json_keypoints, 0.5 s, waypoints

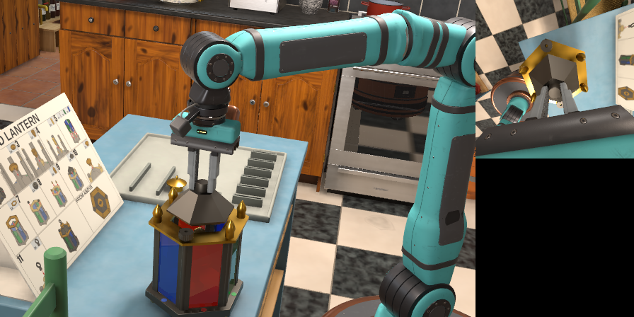R 619 127 246, 0 0 -100, 90 -44 -1, 23. Camera 789 1118 731, -21 -89 -39, -98 19 8
{"arm": {"points": [619.2, 127.0, 365.8, 599.2, 136.9, 245.9, 638.2, 118.0, 245.7]}}

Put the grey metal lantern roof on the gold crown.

{"arm": {"points": [620.0, 127.4, 355.2, 610.4, 132.3, 235.3, 628.5, 123.5, 235.2]}}
